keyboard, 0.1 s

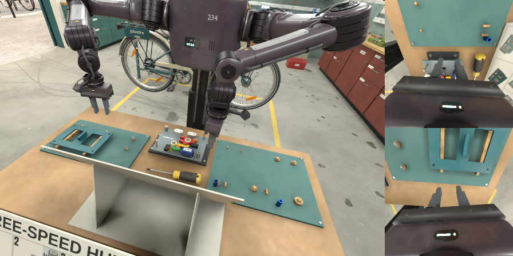R -346 453 662, 0 100 0, -100 0 8, 36. L 109 457 511, -1 100 1, -33 0 -94, 29. Base. Camera 548, 5 61 79, 100 -8 0

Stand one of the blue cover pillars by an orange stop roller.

L> d18 s16 e1
